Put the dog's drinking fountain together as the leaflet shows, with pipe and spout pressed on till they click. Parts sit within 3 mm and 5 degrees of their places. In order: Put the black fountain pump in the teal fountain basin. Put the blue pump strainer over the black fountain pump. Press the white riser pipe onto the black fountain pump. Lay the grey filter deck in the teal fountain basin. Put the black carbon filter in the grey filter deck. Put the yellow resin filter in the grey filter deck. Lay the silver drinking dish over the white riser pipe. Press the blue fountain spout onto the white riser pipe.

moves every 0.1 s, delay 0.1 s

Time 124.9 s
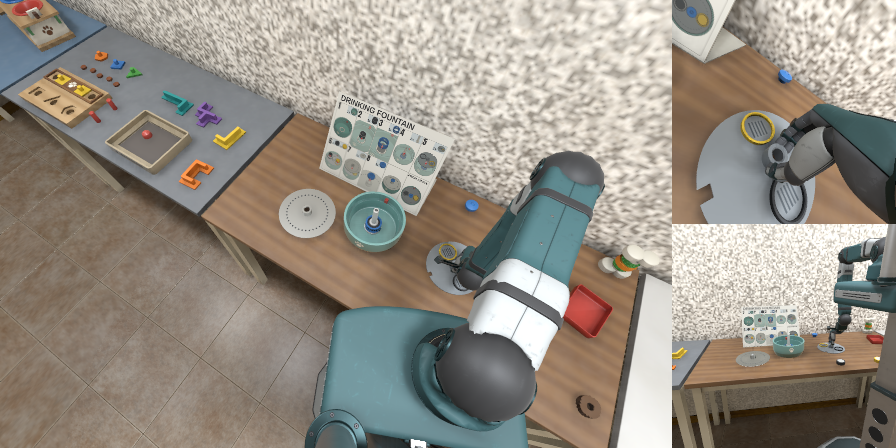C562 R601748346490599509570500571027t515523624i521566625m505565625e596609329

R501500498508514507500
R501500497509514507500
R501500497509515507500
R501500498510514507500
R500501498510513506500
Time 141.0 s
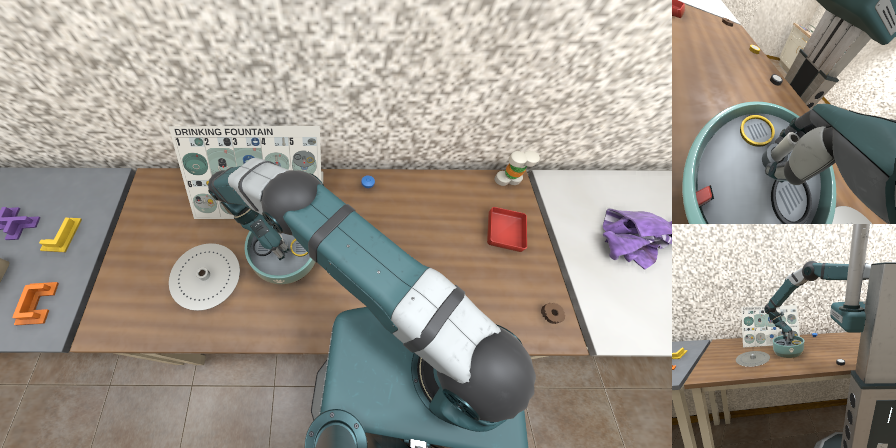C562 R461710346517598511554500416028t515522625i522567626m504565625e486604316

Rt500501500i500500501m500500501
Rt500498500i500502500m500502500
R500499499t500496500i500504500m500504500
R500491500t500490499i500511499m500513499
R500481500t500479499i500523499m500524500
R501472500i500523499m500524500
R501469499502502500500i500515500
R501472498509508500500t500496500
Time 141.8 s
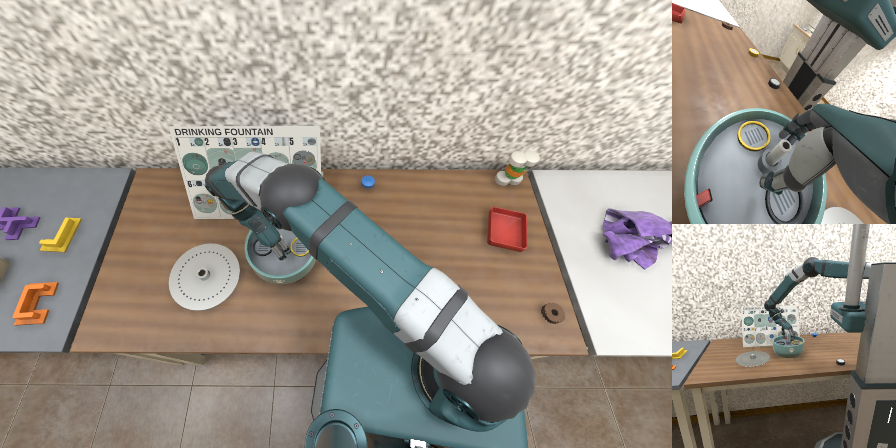C562 R461701346517598512554501416073t515502624i522590625m504590625e487595315

R501477496515515499500
R503482495518521499500i499500500
R504485495520524500500
R504488495520526501500
R504490494519527502500
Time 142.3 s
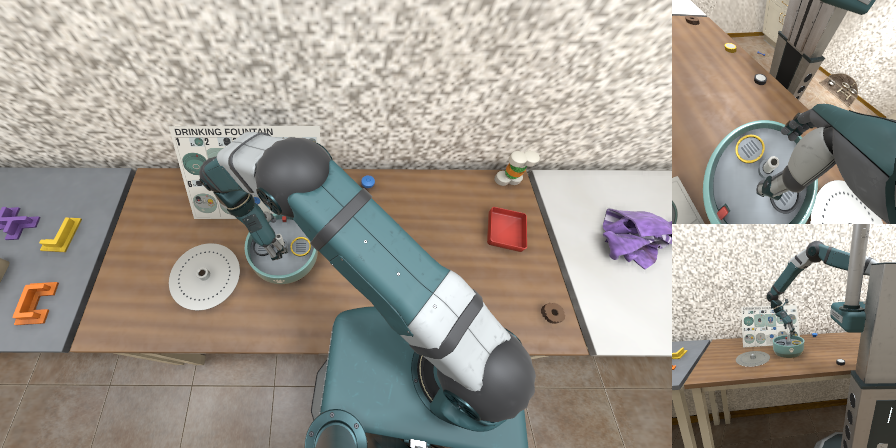C562 R463691345524591533525527407078t515500624i521593625m504593625e490576309

R505492495518527503500
R505492495516528504500
R506494495515529505500
R506495495514529506500
R507496496513529507500
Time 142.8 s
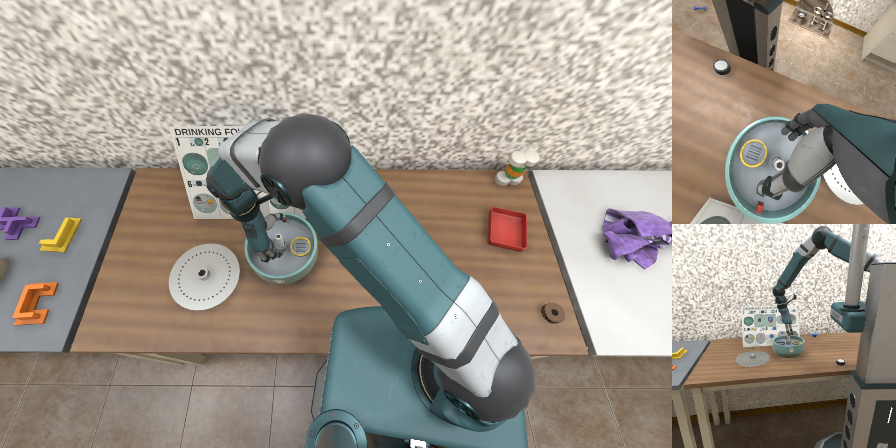C562 R465687342538582543477554419078t515500624i521593625m504593625e495564304

R507496496512529508500
R507497495511530509500
R506497495510530509500
R506498495508530510500
R507498496507530511500
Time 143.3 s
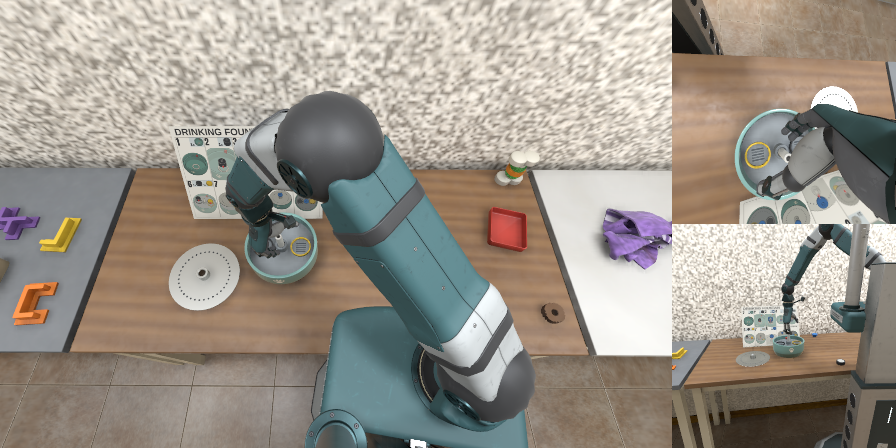C562 R469685339548580536434560455078t515500624i521593625m504593625e502555301

R508499496507530512500
R508499497506530513500
R508499499505530513500
R509499502504530513500
R510499504503530514500
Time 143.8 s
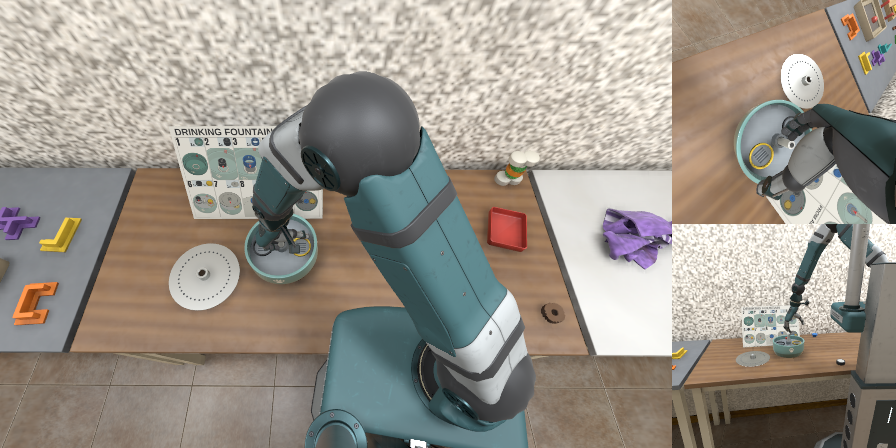C562 R472685338544588520410544504078t515500624i521593625m504593625e508549299

R511499505503529515500
R512499505502529515500
R512499505502529516500
R513500506502528517500
R515500507501527517500
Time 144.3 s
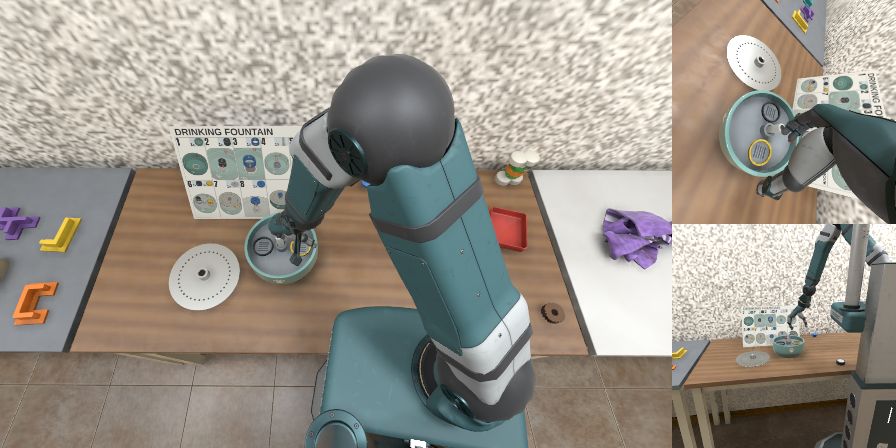C562 R477685339525597504417519552078t515500624i521593625m504593625e513547300

R517500508501526516500
R517500508501523515500
R516501507500517511500
R513501506500510506500
R508500504500504502500
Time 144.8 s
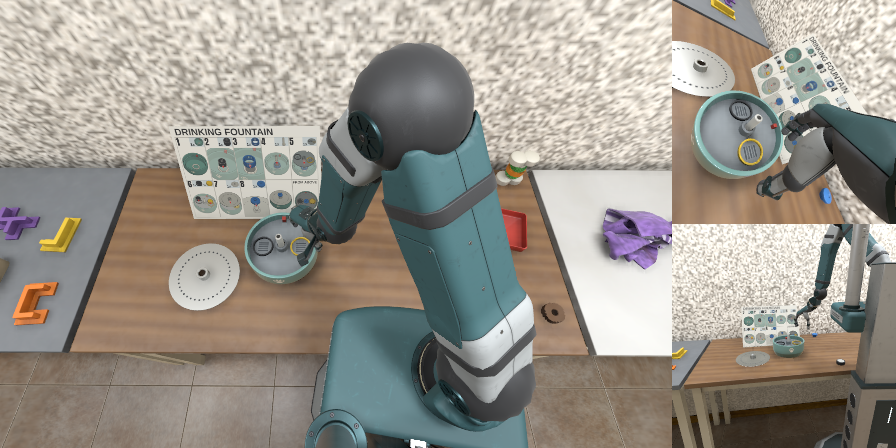C562 R484685343501600500441500580078t515500624i521593625m504593625e517547304

hold
R501500501500500500500
R500500500
B499500499
B492500493
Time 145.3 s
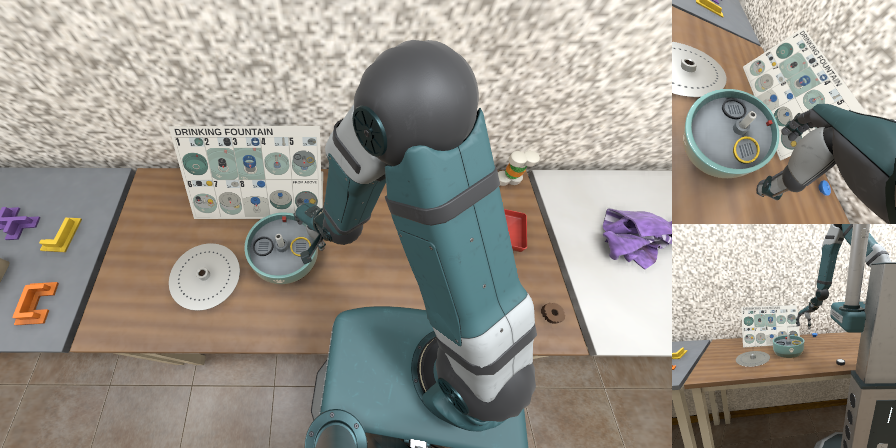C562 R485685343500600500443500582078t515500624i521593625m504593625e517547304

B479500480
R500499499 B464501464
R501499498 B451503448
B442504440
B438504437
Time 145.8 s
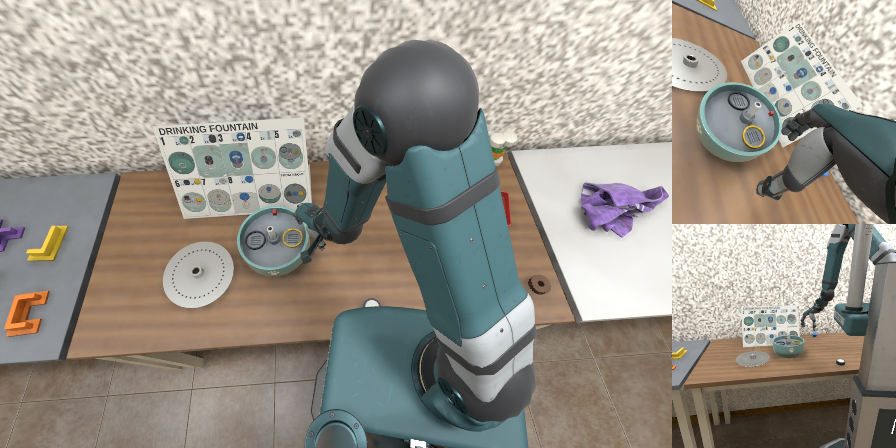C562 R485685344500600500443500582078t515500624i521593625m504593625e517547304

B438504439
B441504443
B449504451
B461503463
B476502478
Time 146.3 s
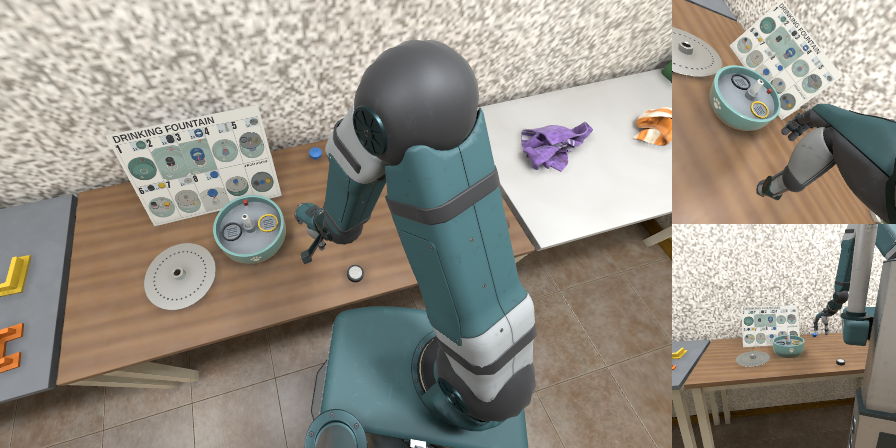C562 R485685344500600501443499582078t515500624i521593625m504593625e517547305

hold
R499500501
hold
R500500500
hold
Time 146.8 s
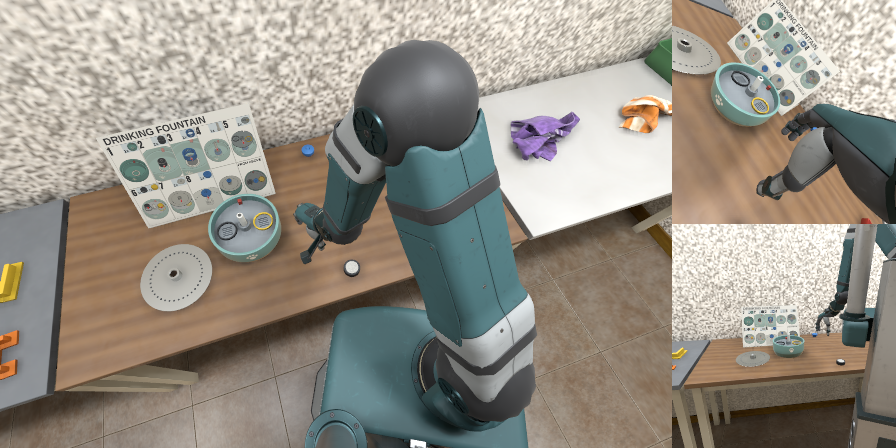C562 R485685343500600500442500582078t515500624i521593625m504593625e517547304

hold
hold
R509505498500502500500 B500500500
R520511496500504500500
R533518494500507500500
